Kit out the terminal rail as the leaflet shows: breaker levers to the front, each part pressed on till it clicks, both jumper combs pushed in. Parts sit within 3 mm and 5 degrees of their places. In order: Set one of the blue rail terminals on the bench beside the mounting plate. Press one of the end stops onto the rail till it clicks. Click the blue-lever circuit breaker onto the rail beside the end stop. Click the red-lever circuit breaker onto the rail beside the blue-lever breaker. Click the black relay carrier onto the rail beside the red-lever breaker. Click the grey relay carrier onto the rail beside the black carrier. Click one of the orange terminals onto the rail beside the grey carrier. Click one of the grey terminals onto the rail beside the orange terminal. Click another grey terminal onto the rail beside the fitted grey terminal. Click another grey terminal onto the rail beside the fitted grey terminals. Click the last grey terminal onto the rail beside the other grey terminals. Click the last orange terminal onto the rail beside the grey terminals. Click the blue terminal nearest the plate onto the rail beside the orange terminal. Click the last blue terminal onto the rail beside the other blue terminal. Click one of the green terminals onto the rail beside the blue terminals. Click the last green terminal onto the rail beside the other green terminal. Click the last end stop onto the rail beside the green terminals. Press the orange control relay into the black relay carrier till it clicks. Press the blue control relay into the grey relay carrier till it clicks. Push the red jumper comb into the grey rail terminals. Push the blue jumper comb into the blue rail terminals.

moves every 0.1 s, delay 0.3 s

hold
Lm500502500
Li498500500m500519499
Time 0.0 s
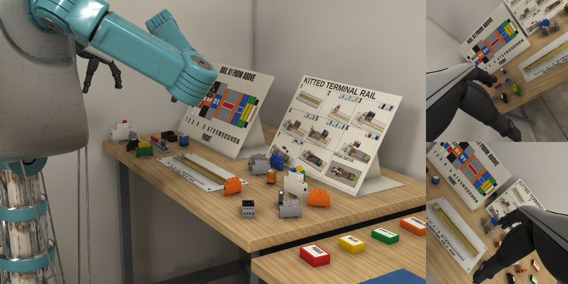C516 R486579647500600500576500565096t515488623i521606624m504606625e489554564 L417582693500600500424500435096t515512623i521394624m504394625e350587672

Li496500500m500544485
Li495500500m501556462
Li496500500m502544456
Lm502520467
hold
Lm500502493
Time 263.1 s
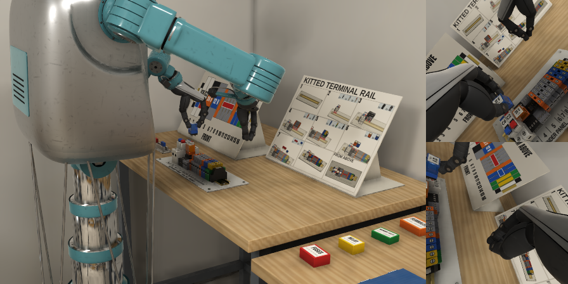C516 R526614666500600500535500594000t512541622i522548625m504550625e527555571 L487611688500600499408500460015t516468624i521437625m504438625e401592698

L500504499
L500501500t501480493
hold
hold
hold
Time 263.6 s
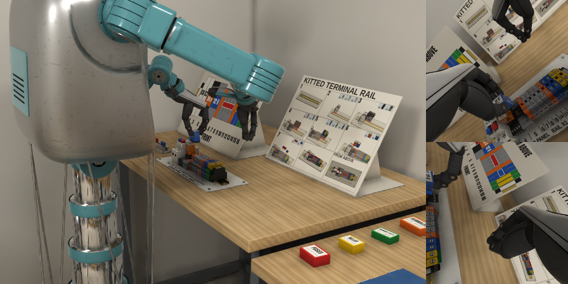C516 R526614666500600500535500594000t512541623i522548625m504550626e527555571 L488615683501600500413500451015t516468624i521437625m504438625e402593693

hold
hold
L500499501
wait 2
L500500500500499501500
L500501500
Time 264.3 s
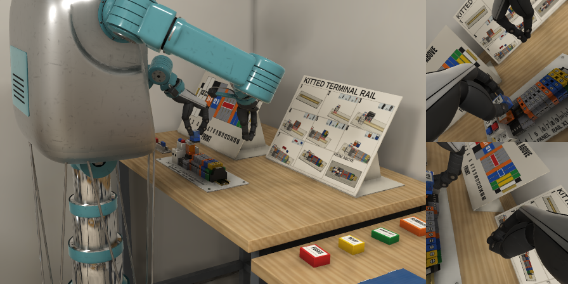C516 R526614666500600500535500594000t512541623i522548625m504550626e527555571 L488614683501600500413500451015t515468624i521437625m504438625e402593694

L500507499501502499500
L499514499501505498500
L499518500499505498500
L499519501497504498500
L499516502497503498500
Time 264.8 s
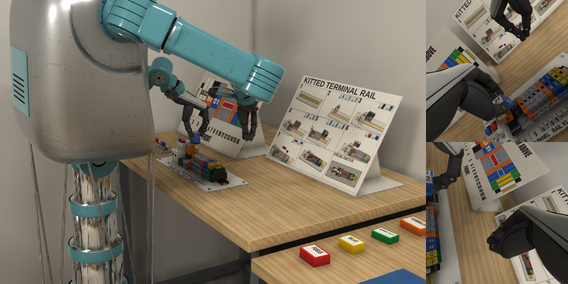C516 R526614666500600500535500594000t512541623i522548625m504550626e527555571 L488617683501600501412501453015t515468624i521437625m504438625e400593694

L499512502497502498500
L499508501497501499500
L499505501498500499500
L500503500
L500502500
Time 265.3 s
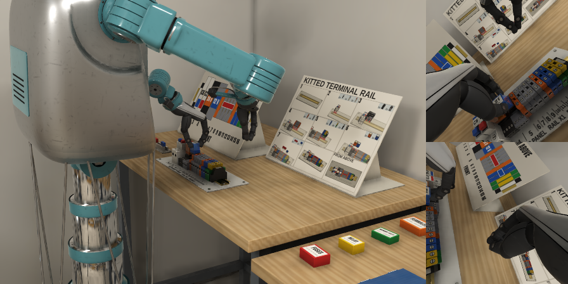C516 R526614666500600500535500594000t512541623i522548625m504550626e527555571 L488625684504600495409502458015t515468624i521437625m504438625e394592696

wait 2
Lt500489497i500507498m501505498
Lt500499500i500501500m500501500
Lt500501500i500499500m500499500
Lt500501500i500498500m500498500
Lt500501500i500498500m500497500
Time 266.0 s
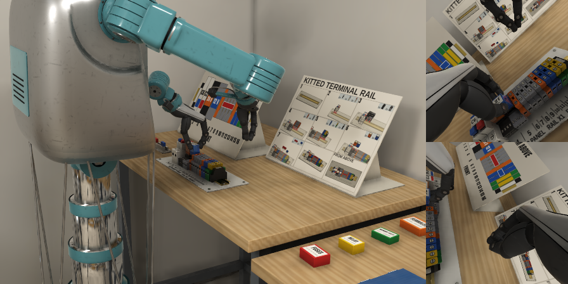C516 R526614666500600500535500594000t512542623i522548625m504550626e527555571 L488626684505600494409502458016t515469624i521437625m504438625e394592696

L500501500t500502500i500497500m500497500
Lt500503500i500497500m500497500
hold
Li500499500m500498500
Lt500501500
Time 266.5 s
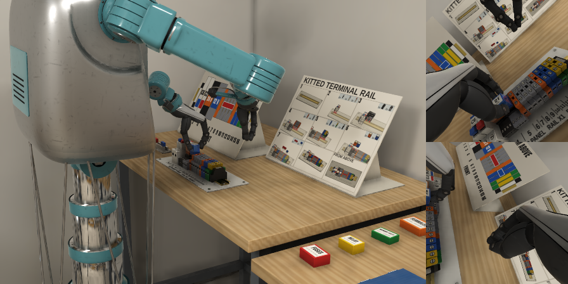C516 R526614666500600500535500594000t512542623i522548625m504550626e527555571 L488626684505600494409502458023t515472624i521434625m504434625e394592696

hold
hold
L501493500500497501500
L501487501501495502500t500499500i500502500m500502500
L502486501501495502500t500494499i500503500
L501489500501495502500t500499500i500501500
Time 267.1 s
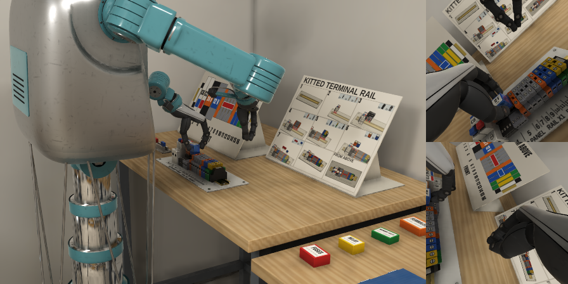C516 R526614666500600500535500594000t512542623i522548625m504550626e527555571 L488625684504600494410501456026t515474624i521433625m504432625e394592695

L501494500
L500498500
hold
Lt500498500i500502500m500503500
Lt500496500i500504500m500505500
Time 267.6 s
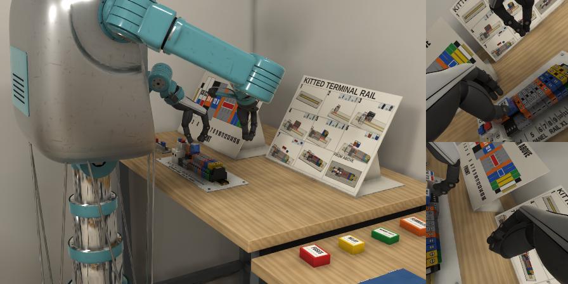C516 R526614666500600500535500594000t512542623i522548625m504550626e527555571 L488620684502600496413500450023t515472624i521434625m504434625e398593693

Li500504500
Lt500496500i500505500m500505500
Lt500496500i500505500m500505500
Lt500496500i500505500m500505500
Lt500496500i500505500m500505500
Lt500496500i500505500m500505500
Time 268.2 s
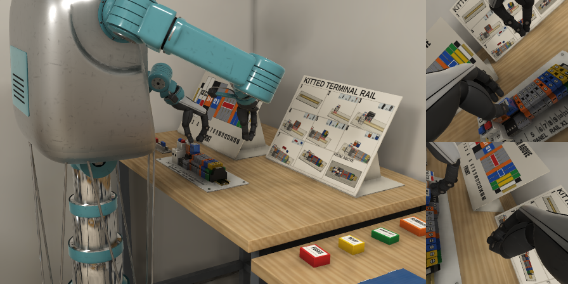C516 R526614666500600500535500594000t512542623i522548625m504550626e527555571 L488620684502600496413500450013t515468624i521439625m504440625e398593693

Lt500496500i500505500m500505500
Lt500496500i500505500m500505500
Lt500496500i500504500
Ri500501500 L500503500t500495500
L500506500t500497499i500504499m500501499
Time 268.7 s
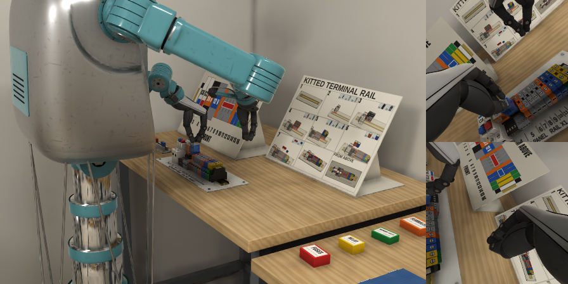C516 R526614666500600500535500594000t512542623i522548625m504550626e527555571 L488620684502600496413500450000t515462624i521447626m504448626e398593693

L500507500t501490496i499508497m501503498
L500507500
L499508500500501500500t501484494i499512495m501505498
L498510501500502501500t502480492i499515493m500505497
L497512502501503502500t501481492i499514494
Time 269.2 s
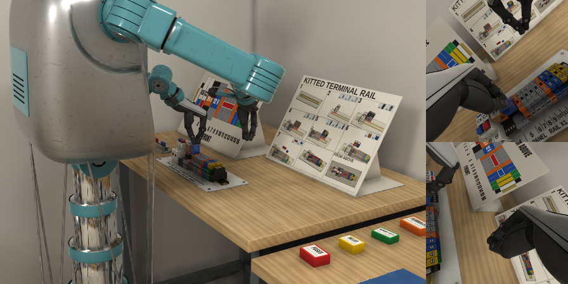C516 R526614666500600500535500594000t512541623i522548625m504550626e527555571 L488622684502600496413500450000t516458624i521449626m504451624e398593693

L497513502501503502500
L497514502t501484493
L496515502
L495517502500500503500
hold
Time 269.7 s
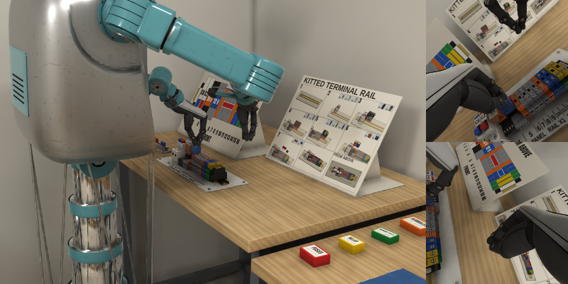C516 R526614666500600500535500594000t512541623i522548625m504550626e527555571 L488623683503600496411500454000t517454622i523448626m504453623e397593694

L496518503
Ri500502500
hold
hold
L495518504t501483492i496516493m501504499
Lt501482492i496517492
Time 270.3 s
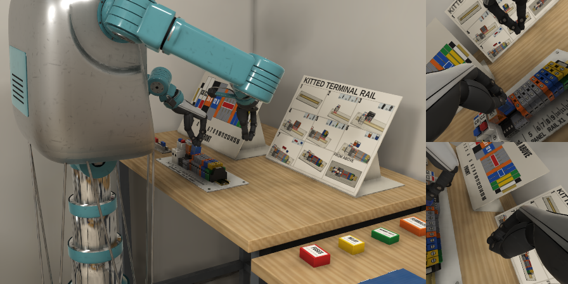C516 R526614666500600500535500594000t512541623i522548625m504550626e527555571 L488623683503600495411500455000t517454623i523448626m504453623e397593694

Rt500501499 L495518504
hold
hold
L496518502
Ri501503501
Li496513494
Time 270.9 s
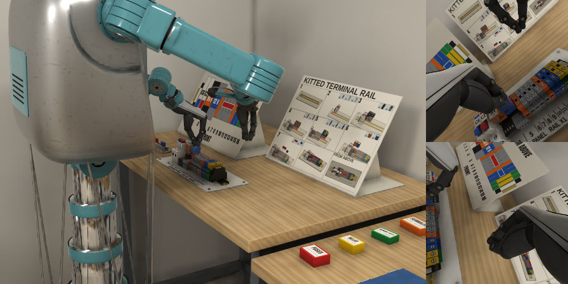C516 R526614666500600500535500594000t512541623i522548625m504550626e527555571 L488623684503600495411501455000t516454623i524450625m505455623e396593695

L496516502
L499509500
Ri500501500 L500501498i494509496e507500501
L501497498e506499502
Rt500502500 L500495499i495510495
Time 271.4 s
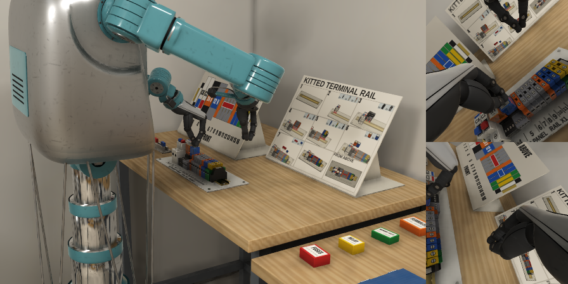C516 R526614666500600500535500594000t512541622i522549625m504550626e527555571 L488624685503600496411500454000t516452622i525454624m505454623e396593695

L499488502t502486493m500503498
L496483507t502487494m500502498
L488485522t502495497i497507496m500497500
L478489538501499500500t501510501i498494500m499487502
L471494549t500520503i498484501m499485502
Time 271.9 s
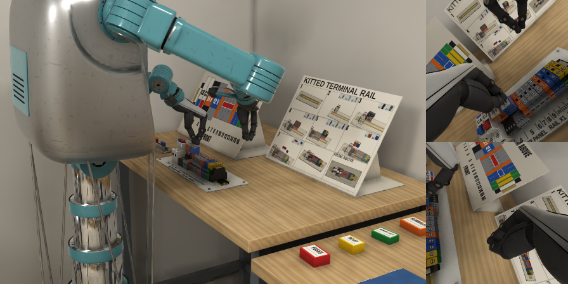C516 R526614666500600500535500594000t512541623i522548625m504550626e527555571 L487620685500600496411498454000t515452622i524451625m505454623e398592696

L468497554501499500500t500521503i499484501
L467499556i499488500m500488501
L467501556501499501500
R500500500 L467503556501498501500t500503500e462463525
L468505555501498500500e465461521
